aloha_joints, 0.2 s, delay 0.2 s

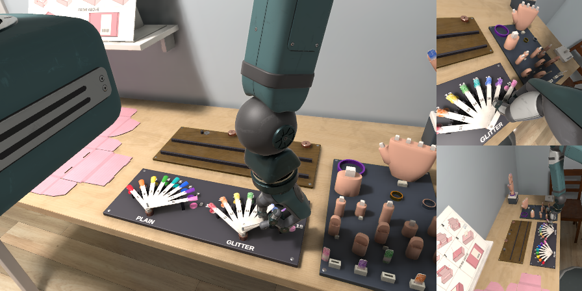R joints 41 69 125 -24 30, 305 -175 847, -8 47 -88, 33 -82 -47, 0, tips 43 47 119, 20 46 119, 5 40 63. Torso joints 863. Base. Camera -45 -256 1273, 76 33 -56, 34 -93 -9
[0.720, 1.199, 2.187, -0.419, 0.526, 0.00, 0.043, 0.047, 0.119, 0.020, 0.046, 0.119, 0.005, 0.040, 0.063, 0.863, 0.000, 0.000, 0.000]

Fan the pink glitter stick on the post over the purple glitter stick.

[0.735, 1.190, 2.175, -0.398, 0.523, 0.00, 0.042, 0.047, 0.119, 0.020, 0.046, 0.119, 0.005, 0.040, 0.063, 0.863, 0.000, 0.000, 0.000]
